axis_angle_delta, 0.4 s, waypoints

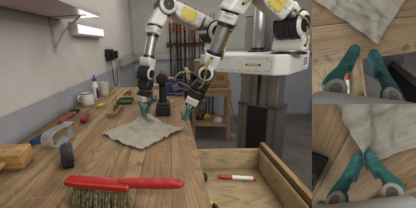R 417 -307 922, 0 -9 -100, 100 5 0, 1. L 406 -57 954, 17 -37 -91, -91 -42 0, 14. Camera 1056 519 1238, -63 -73 -25, -75 66 -5

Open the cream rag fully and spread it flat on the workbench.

right position: -0.1 -0.1 -0.6; rotation: 0.44 0.90 0.00 4.2; gripper: 0.0
left position: 0.1 0.0 0.0
